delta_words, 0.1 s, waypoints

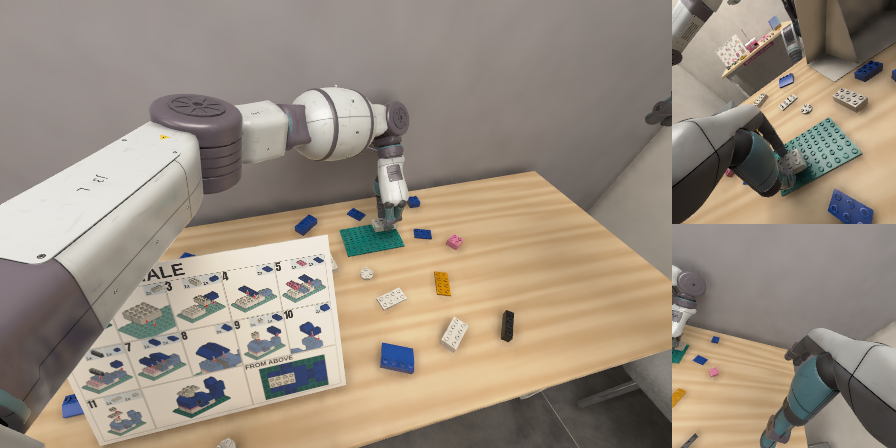R 485 190 344, 0 100 0, 19 0 98, 119, tips 21 -14 152, 30 130 154, 6 130 155. L 135 544 537, 2 100 1, -24 0 97, 13, tips 22 -34 153, 23 -80 154, 9 -56 79. Base. Head 11 46. Camera 595, 0 72 69, 100 0 0

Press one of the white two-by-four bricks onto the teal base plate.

R right 0 L up 1 close 13t503477493i503520493m500500500 B500500500 E499500
